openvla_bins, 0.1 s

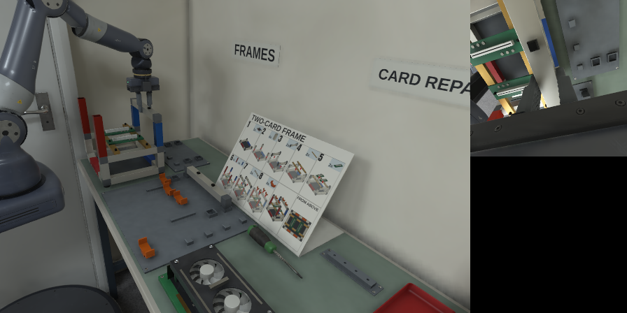R -353 -187 1169, -5 91 41, 82 -19 54, 25. Base. Camera 547, 5 -91 -41

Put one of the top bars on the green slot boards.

128 130 129 128 128 128 0 128 128 128
